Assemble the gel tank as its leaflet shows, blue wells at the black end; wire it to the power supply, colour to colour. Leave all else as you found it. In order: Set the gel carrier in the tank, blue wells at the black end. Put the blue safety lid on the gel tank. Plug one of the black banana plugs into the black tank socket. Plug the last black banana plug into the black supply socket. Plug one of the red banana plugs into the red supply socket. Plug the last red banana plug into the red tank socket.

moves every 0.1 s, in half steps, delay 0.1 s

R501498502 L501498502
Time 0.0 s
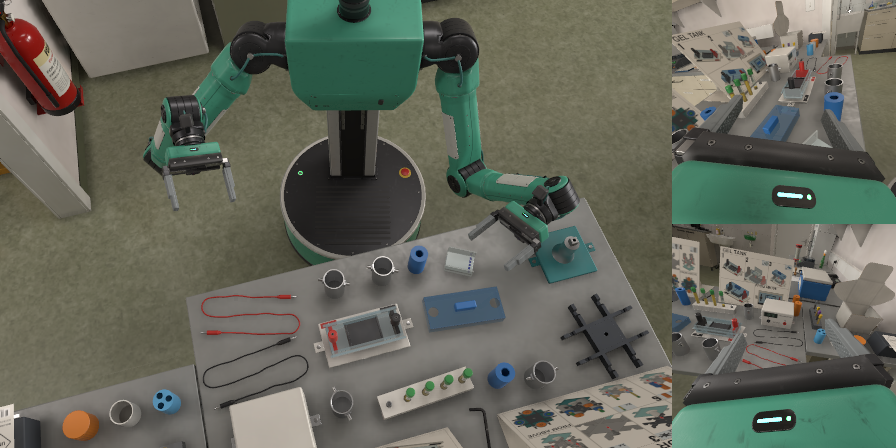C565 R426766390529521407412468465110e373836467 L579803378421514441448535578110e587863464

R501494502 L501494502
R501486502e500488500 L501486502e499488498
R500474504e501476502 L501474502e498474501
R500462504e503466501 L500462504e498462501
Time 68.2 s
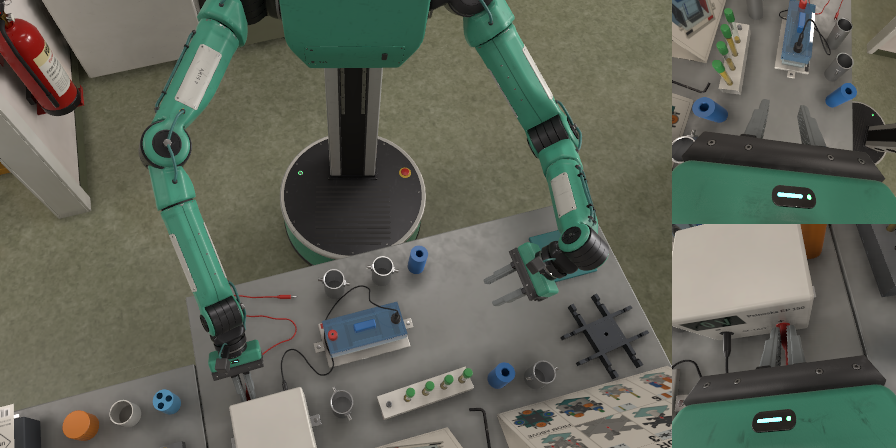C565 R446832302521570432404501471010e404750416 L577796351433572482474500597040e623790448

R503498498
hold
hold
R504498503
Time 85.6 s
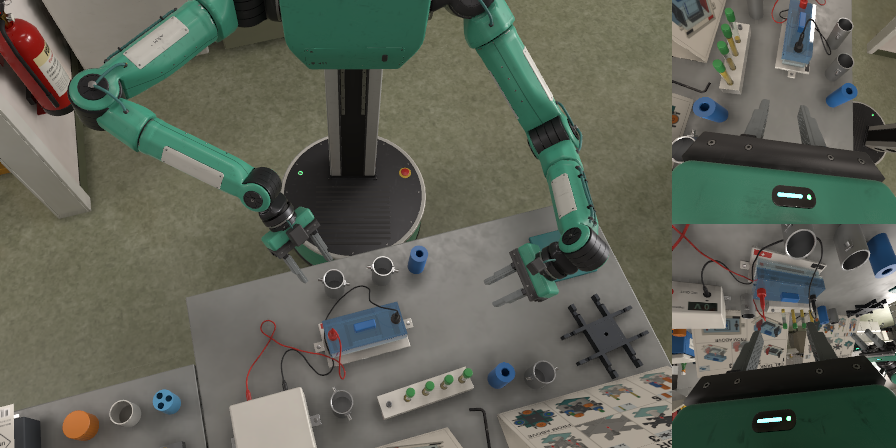C565 R484788363550569448572500570060e375729432 L577796351433572482474500597040e623790448

hold
hold
hold
hold
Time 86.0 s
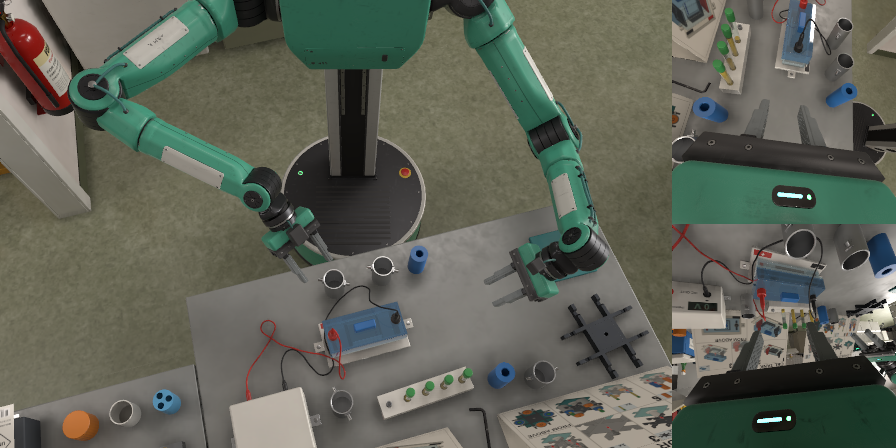C565 R484788363550569448572500570060e375729432 L577796351433572482474500597040e623790448

done
